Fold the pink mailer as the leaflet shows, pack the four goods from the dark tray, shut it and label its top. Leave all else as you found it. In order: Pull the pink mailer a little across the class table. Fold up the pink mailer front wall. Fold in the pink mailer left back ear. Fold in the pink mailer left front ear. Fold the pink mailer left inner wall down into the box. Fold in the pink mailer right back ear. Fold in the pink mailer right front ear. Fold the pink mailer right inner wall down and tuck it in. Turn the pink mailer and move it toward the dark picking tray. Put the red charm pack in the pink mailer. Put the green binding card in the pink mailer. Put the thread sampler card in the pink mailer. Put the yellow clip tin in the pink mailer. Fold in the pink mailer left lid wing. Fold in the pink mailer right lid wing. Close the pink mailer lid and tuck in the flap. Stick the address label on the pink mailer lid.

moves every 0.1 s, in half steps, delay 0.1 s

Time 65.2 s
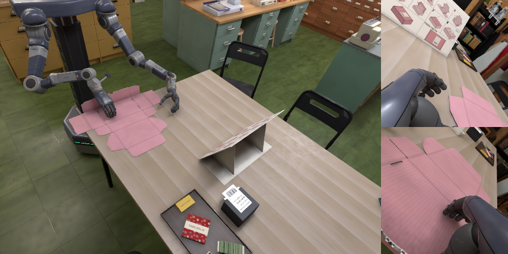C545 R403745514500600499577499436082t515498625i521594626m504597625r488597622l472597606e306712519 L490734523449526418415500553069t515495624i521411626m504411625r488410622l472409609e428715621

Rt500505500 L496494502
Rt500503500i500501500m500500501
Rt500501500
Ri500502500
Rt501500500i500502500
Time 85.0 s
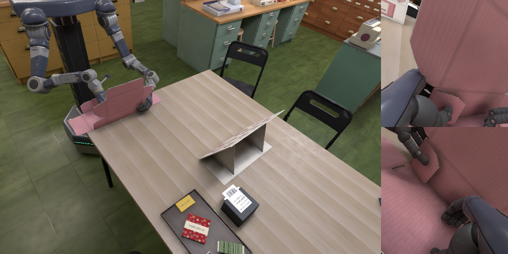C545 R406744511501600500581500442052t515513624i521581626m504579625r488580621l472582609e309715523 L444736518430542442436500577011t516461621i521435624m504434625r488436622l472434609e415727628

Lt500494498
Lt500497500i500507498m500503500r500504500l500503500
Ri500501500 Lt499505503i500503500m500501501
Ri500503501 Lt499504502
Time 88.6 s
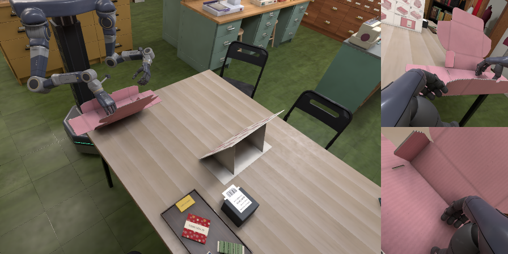C545 R406745511500600500581499442050t515515624i521579625m504580625r488580621l472582609e309715523 L432734583439553441436511576054t515488624i521419626m504419625r488418621l472416609e379737646

L450522458
Rm499498501 L479510481
hold
Rt500509500
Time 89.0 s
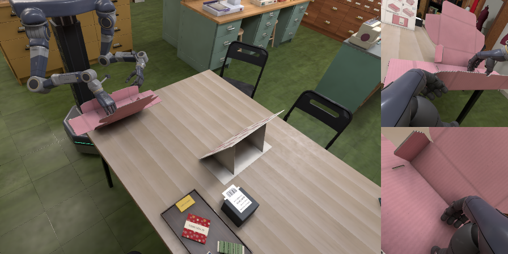C545 R406745512501600500581499442048t515516624i521579625m504579625r488580621l472582609e309715523 L423738577439552441436512576054t515488624i521419626m504419625r488418621l472416609e367736645

Rt500508500
Rt501508500
Rt501507500i500501500 L501502497
L503502496
Rt501506500m500498500 L503502496
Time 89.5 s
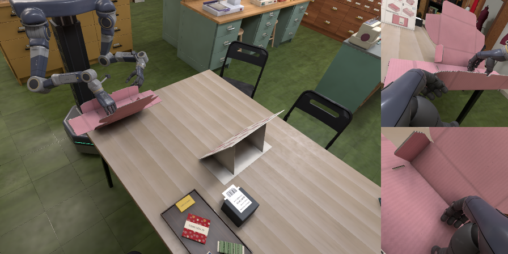C545 R406744512501600500581499442047t515516624i521578625m503579626r488580621l472582609e309715523 L423738577439552441436512576054t515488624i521419626m504419625r488418621l472416609e367736645

Ri500501500
Rt501505500
hold
Rm501498500 L504500498
Rt501504499 L519498488
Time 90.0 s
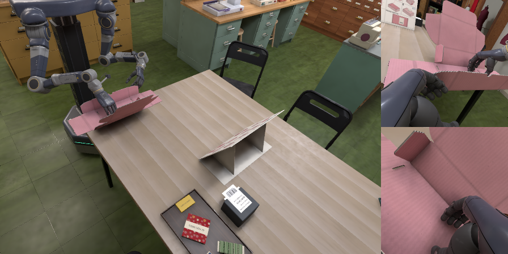C545 R406744512500600500581500442048t515516625i521579625m504579625r488580621l472582609e309715522 L424738577439552441436512576054t515488624i521419626m504419625r488418621l472416609e368736645

L533496477
Rt501503499 L539496467
Rt501503500 L538494459
L528494453
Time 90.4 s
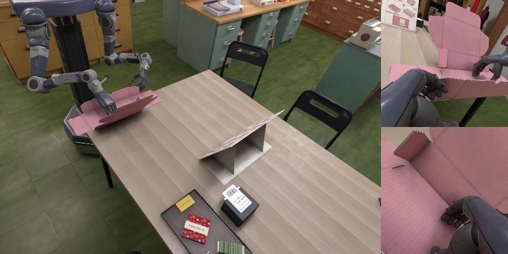C545 R406745511501600500581499442048t515516624i521579625m504579625r488580621l472582609e309715523 L431737571439552441437512576053t515488624i521419626m504420625r488418621l472416609e376737646

L520494450m500498500
Rm500499501 L506494450498500501500
Rt500503501i500502501 L495494451499500503500
L485496456500500504500i500498499
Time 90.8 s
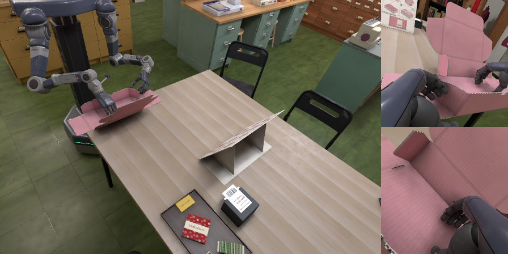C545 R406745511501600500581499442048t515515624i521578625m504579625r488580621l472582609e309715523 L434736560438552441437512577053t515488624i521421626m504418625r488418621l472416609e385737646

Rt500502501 L478498462501500506500t500497500i500500499m500503500r500503500l500503500
L476500465500500509500t500495500i500503500m500501500
Ri500503500 L477500471498500510500t500490499i500506500m500502500r500505500l500505500
Rm499500500 L479500479498500510500t501483497i500510499m500504499
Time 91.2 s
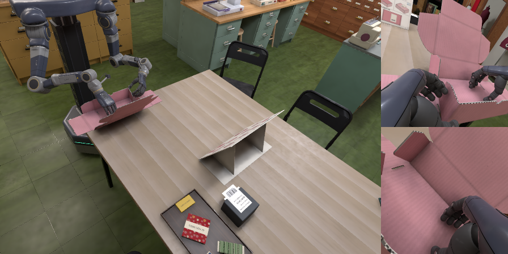C545 R406744511501600500581499442048t515516625i521578626m504579626r488580621l472582609e309715523 L430735552435548441437508577048t515485624i520423625m504420625r488421621l472419609e387737646

Rt500501500 L479502484498500510500m500505499r500506500l500506500
L479502486500500509500t501485497i500509499m500507499r500506500l500506500
Rt501500500i500503499 L482502487501500506500t501487498i500508499r500505500
L484500490502500504500t501487498i500509499m500506500r500505500l500505500
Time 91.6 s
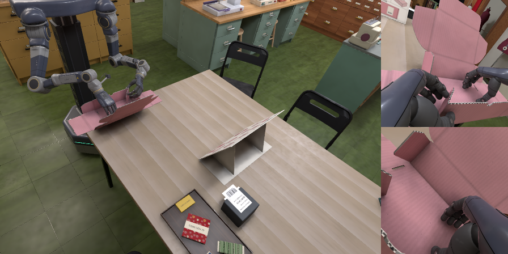C545 R406744511500600500581500442048t515516624i521579626m504579625r488580621l472582609e309715523 L425735549432543441436504577026t516470622i520432624m504426624r488427621l472426609e386737646

L487500491502500504500t501489497i500509498m500506499r500506500l500505500
Rt501500500i500499500 L485500492t501489497i500509498m500506500r500506500l500505500
Rt501499501 L487500496t501489497i500508499m500505500r500505500l500505500
Ri500498501m500501501 L485500496i500507499r500504500l500504500
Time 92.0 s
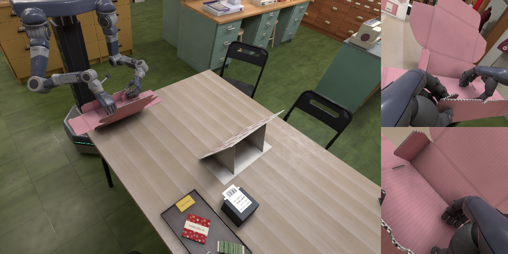C545 R406745511500600500581500442050t515515624i521581625m504579625r488580621l472582609e309715522 L422735548431542441436502577013t515464621i520439623m504433624r488434621l472432609e385737646

L487500497t501492498i500506499m500504500r500504500l500504500
L487500497t502493498i500507498m500504499r500504500l500504500
Ri500498500m501502500 L487502497t502492498
Rt501499500 Li500508498m500503500r500503500l500503500
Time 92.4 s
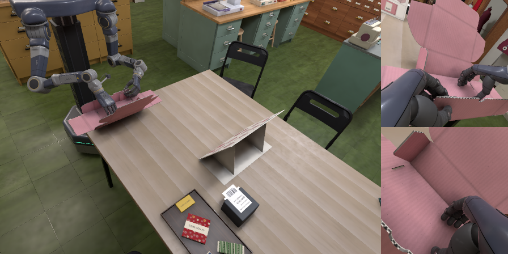C545 R406744511500600500581500442049t515515625i521580626m504578625r488580621l472582609e309715522 L421735548431542441436502576006t515461621i520442623m504438623r488439621l473437609e383737647

Lt502491497
Rt501498500 Li500508498r500502500l500502500
Rm500501501 Lt502490497i500509498m500502500r500502500l500502500
hold
Ri500498500 Lt502489497i500510497r500502500l500502500
Rt502499501m499501501 Lt502488496i499511496m500502499l500502500
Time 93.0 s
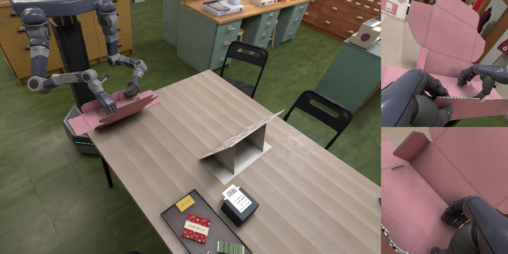C545 R406745511501600500581499442050t515514624i521580625m505579625r488580621l472582609e309715523 L421735548431542441435502576003t516460622i521442625m504441624r488443621l473441609e383737647

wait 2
L490502494502502499500t501491497i500508498m500501500r500501500
Lt501497499i500502499m500500501r500501500
Lt500501500i500499500m500499500r500499500l500499500
L496502493t500502500i500498500m500497500r500497500l500497500
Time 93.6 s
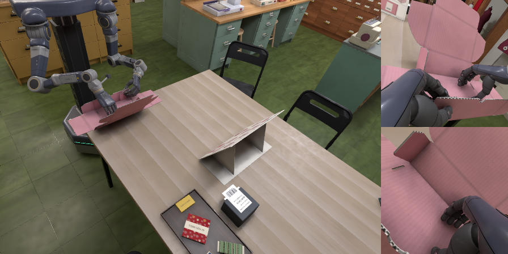C545 R406744511500600500581500442049t514515624i521579625m504579625r488580621l472582609e309715522 L421735548431542441435502576003t515461622i520442625m504442623r488444621l473442609e383737647

L507502496t500499500i500501500m500499500r500499500l500499500
Rt502498500 L518500500499500498500t501500500i500499500m500498500r500498500l500498500
L525500505498500496500t500503500i500495500m500495500r500494500l500494500
Ri500501500 L529500512499500494500t499516501i500486500m500487501r500486500l500483500
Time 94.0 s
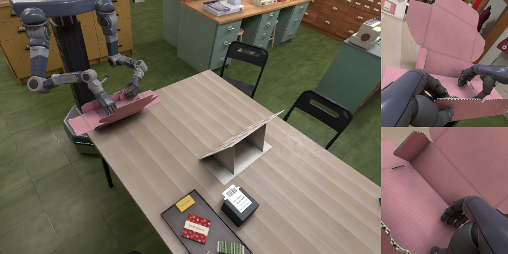C545 R406744511500600500581500442049t515515624i521578625m504580625r488580621l472582609e309715522 L422735547431542442436502577009t516465623i520440625m504440624r488442621l473440609e385737646

Rt502497501i500501500 L532498520499498489500t499509500i501493500m500495501r500491500l500492500
L533498526500498487500t499517500i501490500m500490501r500490500l500489500
L532496533502500486500t500513500i500489500m500488501r500489500l500490500
L544480543t500510501r500488500e525498505
